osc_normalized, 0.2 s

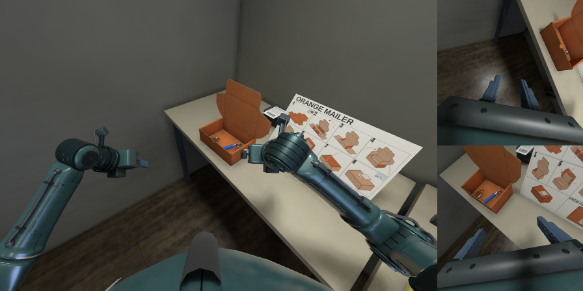R 470 -167 221, 66 -8 -75, -12 -99 0, 110. L 511 236 161, 52 -23 -82, -7 -97 23, 40. Base. Head -4 43. Camera 112 -6 609, 73 -5 -68, -7 -100 0

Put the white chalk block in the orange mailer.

[0.000, 0.000, 0.000, 0.000, 0.000, 0.000, -1.00, 0.000, 0.000, 0.000, 0.000, 0.000, 0.000, 0.28, -0.044, -0.095, 0.040, 0.000, 0.000]
